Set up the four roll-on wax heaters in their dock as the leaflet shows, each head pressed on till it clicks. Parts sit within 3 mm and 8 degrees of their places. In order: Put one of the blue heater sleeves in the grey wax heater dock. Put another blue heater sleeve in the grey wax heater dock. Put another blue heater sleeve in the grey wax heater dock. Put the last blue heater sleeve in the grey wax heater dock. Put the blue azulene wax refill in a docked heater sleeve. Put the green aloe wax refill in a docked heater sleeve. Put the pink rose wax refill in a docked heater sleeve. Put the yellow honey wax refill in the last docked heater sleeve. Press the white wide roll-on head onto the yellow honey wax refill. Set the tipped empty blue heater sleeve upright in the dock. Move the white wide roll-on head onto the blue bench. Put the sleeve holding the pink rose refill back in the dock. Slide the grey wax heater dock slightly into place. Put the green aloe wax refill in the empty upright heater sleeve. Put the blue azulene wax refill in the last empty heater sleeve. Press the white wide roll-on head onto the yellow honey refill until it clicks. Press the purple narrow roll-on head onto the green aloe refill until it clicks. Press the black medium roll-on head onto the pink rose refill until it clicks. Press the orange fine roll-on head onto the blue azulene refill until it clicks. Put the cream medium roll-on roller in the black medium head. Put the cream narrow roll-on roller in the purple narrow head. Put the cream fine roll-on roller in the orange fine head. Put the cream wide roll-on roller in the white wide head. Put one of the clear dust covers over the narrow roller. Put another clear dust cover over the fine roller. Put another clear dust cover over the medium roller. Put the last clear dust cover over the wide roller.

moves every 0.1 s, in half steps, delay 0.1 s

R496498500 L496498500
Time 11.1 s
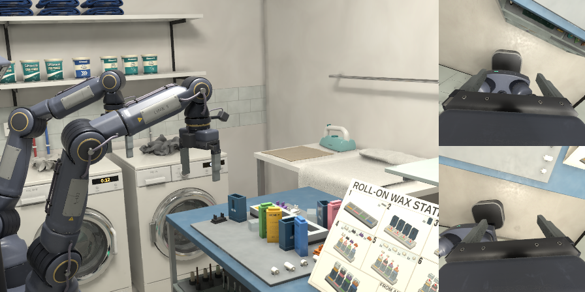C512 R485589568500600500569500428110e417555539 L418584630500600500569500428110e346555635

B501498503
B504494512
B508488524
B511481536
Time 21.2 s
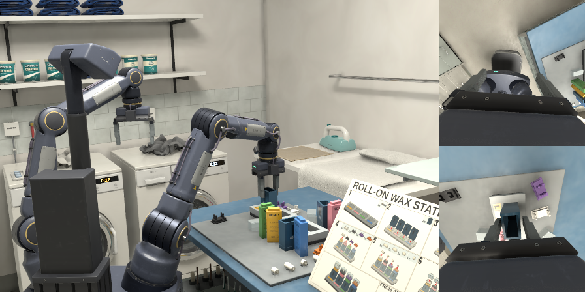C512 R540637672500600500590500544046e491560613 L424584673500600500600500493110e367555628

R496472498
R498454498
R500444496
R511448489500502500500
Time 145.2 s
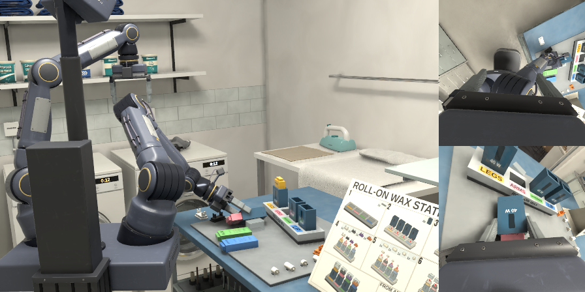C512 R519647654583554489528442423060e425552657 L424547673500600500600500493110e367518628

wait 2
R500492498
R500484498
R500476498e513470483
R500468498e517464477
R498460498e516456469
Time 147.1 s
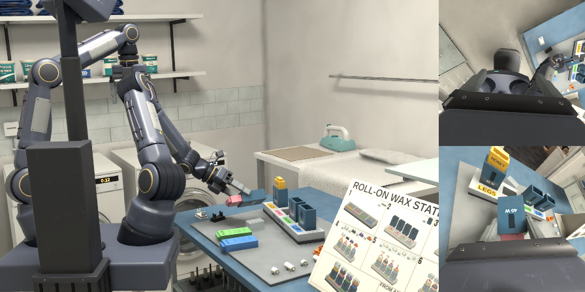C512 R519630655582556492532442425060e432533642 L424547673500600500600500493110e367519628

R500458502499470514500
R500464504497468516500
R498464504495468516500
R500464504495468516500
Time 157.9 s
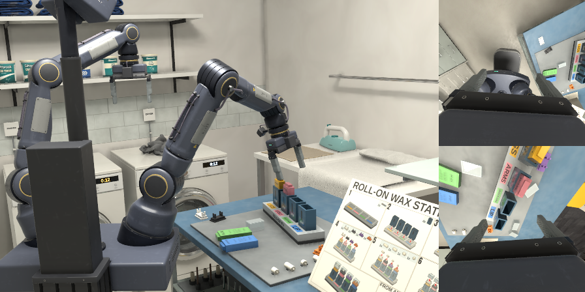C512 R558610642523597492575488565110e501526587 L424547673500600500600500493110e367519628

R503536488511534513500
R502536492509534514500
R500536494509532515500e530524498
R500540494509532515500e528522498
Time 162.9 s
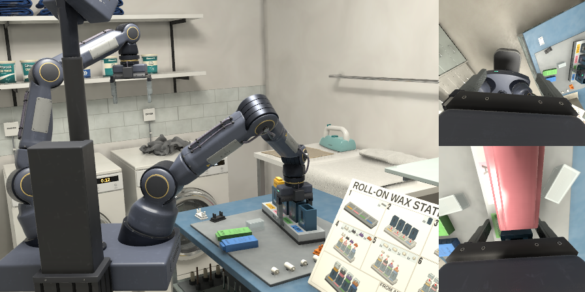C512 R558650639500600500597500526090e524550581 L424547673500600500600500493110e367519628

R490484493500480500500
R490484493500480500500
R489484491500482500500
R492482492500484500500
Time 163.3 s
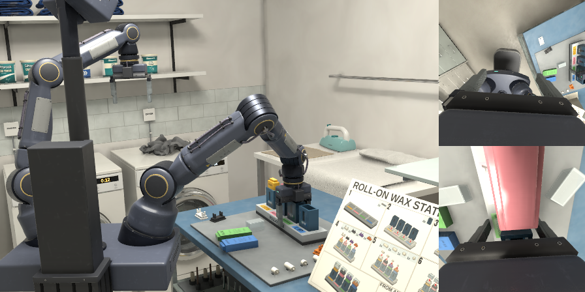C512 R557650637500600500593500536090e524549580 L424547673500600500600500493110e366519628

R492482494500486500500
R494484494500488500500
R494486496
R496488498
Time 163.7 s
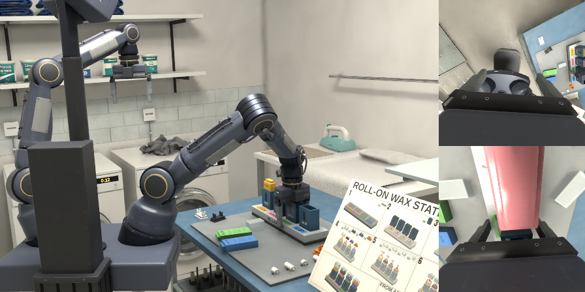C512 R556650636500600500591500542090e523549579 L424547673500600500600500494110e366519628

R496490498
R496494498
R496496498
hold
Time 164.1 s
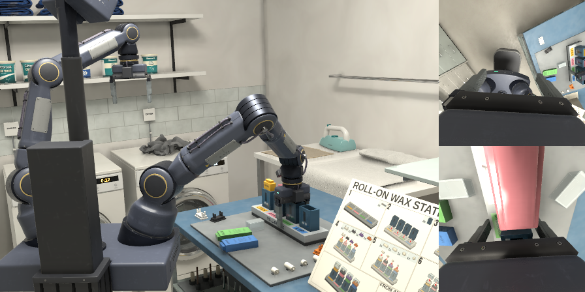C512 R556650636500600500591500542090e524549579 L424547673500600500600500493110e367518628

R496498498
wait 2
R496494498
R496490498
R496486498
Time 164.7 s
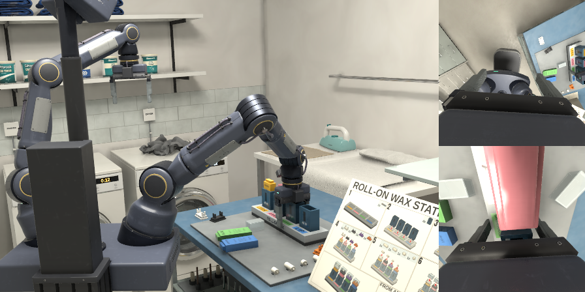C512 R556650636500600500591500542090e524549579 L424548673500600500600500493110e367519628

R496484498500492500500
R494482498500490500500
L494498496
R494482498500490500500
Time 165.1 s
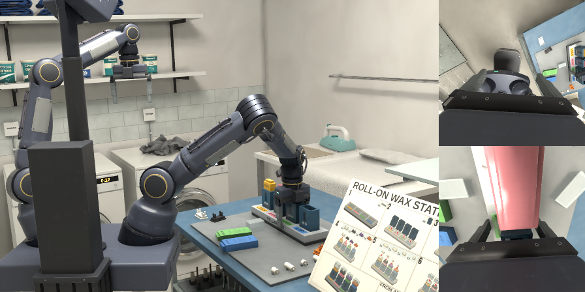C512 R556650636500600500591500542090e523549578 L424547673500600500600500494110e367519628

R494482498500490500500
R494486498
R496488498
R496490498
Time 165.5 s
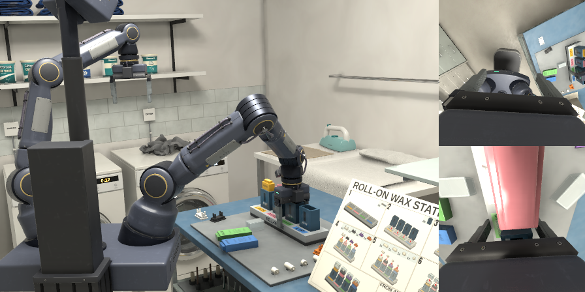C512 R556650636500600500590500544090e523549578 L424547673500600500600500494110e366519628

R496494498
R496496498
hold
R496498498
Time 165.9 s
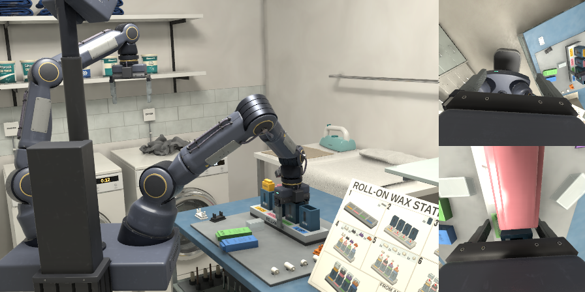C512 R556650636500600500590500544090e524549578 L424547673500600500600500493110e367519628

hold
hold
R496498498500496500500
R498498498500500500520
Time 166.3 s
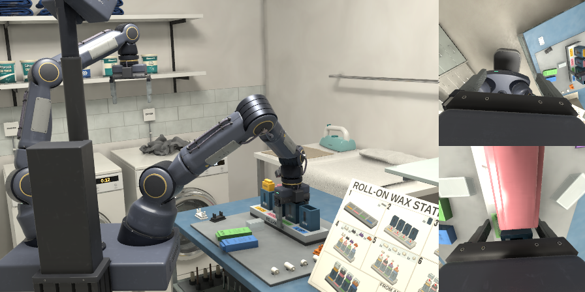C512 R556650636500600500590500544090e524549578 L424547673500600500600500493110e367519628

hold
hold
hold
hold
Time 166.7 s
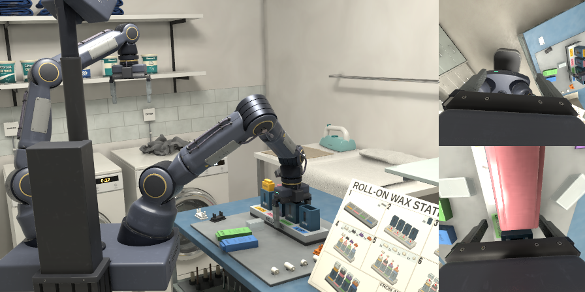C512 R556650636500600500590500544110e524549578 L424547673500600500600500494110e367519628

hold
R498486498
R498472498
R498448498
R500426496e468460500
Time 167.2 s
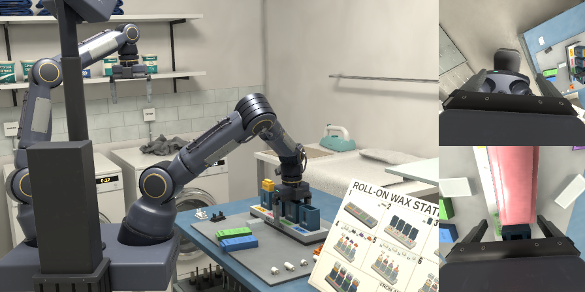C512 R556647636500600500590500544110e521547578 L424547673500600500600500493110e367519628

R500408496e460452500
R498398498e458452500
R498394500e456456503
R496396500
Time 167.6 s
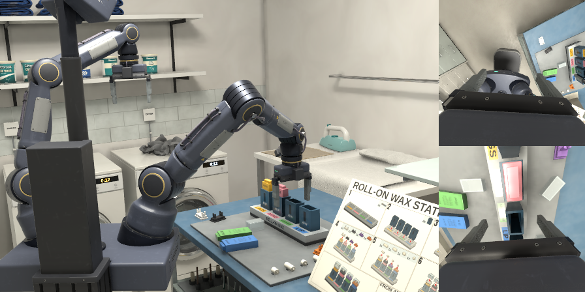C512 R556626636500600500590500544110e512536578 L424547673500600500600500493110e367519628

R484412503
R470432508
R447456515
R425476522
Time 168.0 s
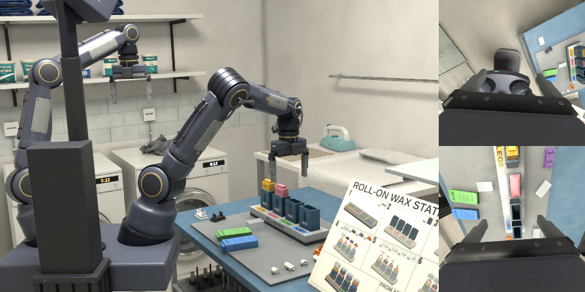C512 R552609638500600500590500544110e502528580 L424547673500600500600500493110e367519628

R417490525e436456532
R421494525
R443496517
R464498508
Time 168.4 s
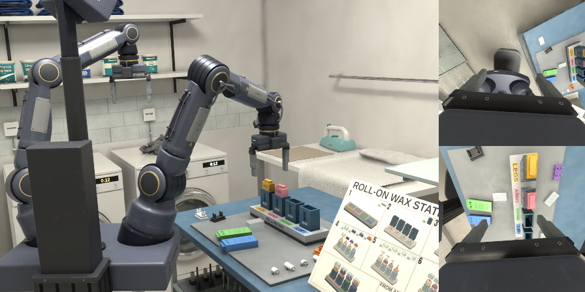C512 R537607643500600500590500544110e491521585 L424547673500600500600500493110e367519628

R484498501
hold
R498498498
hold
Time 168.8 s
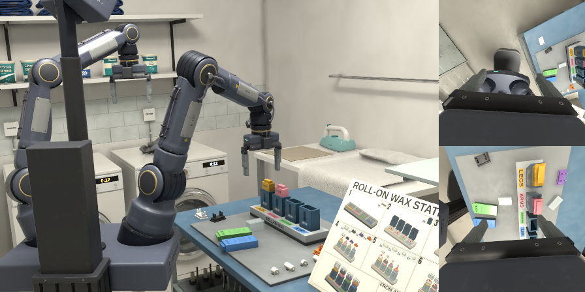C512 R533607644500600500590500544110e485518589 L424547673500600500600500493110e367519628

hold
B499500500
B494497502
B485492506
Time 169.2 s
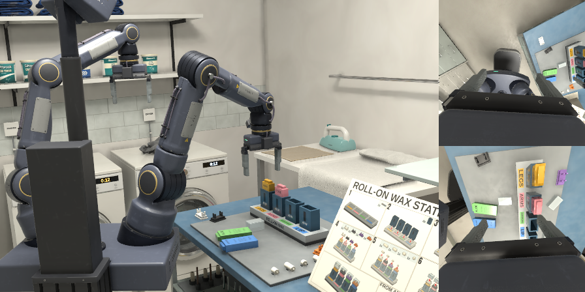C512 R533607644500600500590500544110e486518588 L424548673500600500600500494110e367519627

B473487511
B462482515
B454478518
B449475520
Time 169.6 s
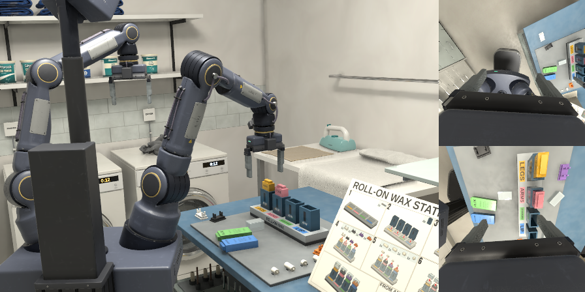C512 R536607635500600500588500548110e492518577 L426547660500600500600500497110e371518610

B445473522
B442471523
B442471523
B446474521
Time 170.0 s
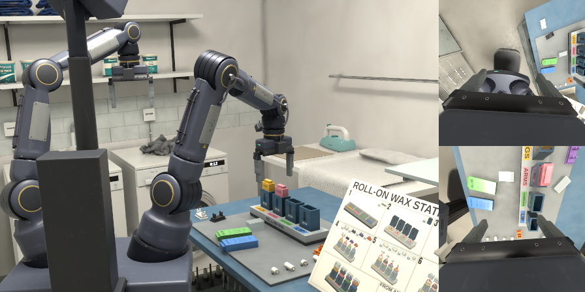C512 R543607619500600500585500553110e503518557 L431547636500600500600500504110e381519583

B451476519
B457479517
B466484514
B478490509
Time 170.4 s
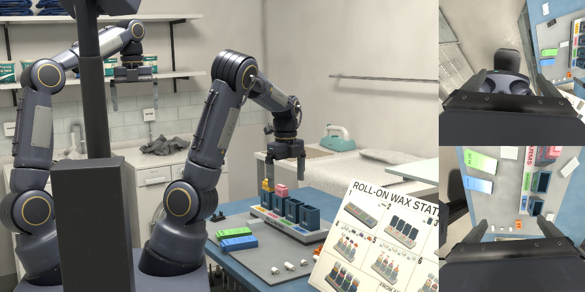C512 R548607607500600500582500558110e510518545 L437547618500600500600500509110e387519566

B489494504
hold
hold
hold
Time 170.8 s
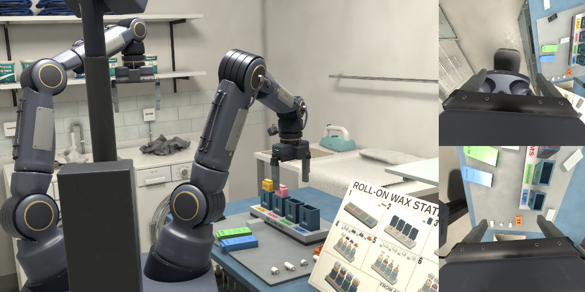C512 R551607603500600500581500559110e513518541 L438547613500600500599500511110e390519559

hold
R498498496500500500460
R488496501500502500460
R476496505502504500460
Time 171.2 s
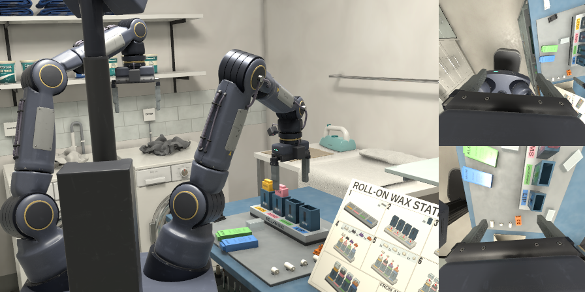C512 R550607603500600500581500559110e514518541 L439547613500600500599500511110e390519559

R463502510508514498500
R453508515512524495460
R455510515514530493464
R463512512516532493500
